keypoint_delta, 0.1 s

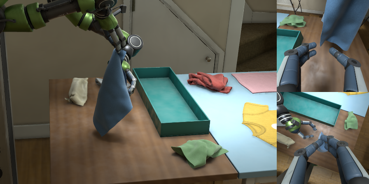R -52 450 1435, 39 89 24, 58 -4 -82, 0, tips 0 -7 146, 12 2 147, -12 3 147. L -38 656 1527, 17 56 -81, -98 0 -20, 33, tips 0 25 145, 12 -25 146, -12 -25 146. Base. Camera 788, 1 39 92, 100 -4 0

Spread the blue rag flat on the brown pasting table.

R500500500t500515492i500488494m500487494 L509509488496499501488499495t500501500i500499500m500500501 B500500500
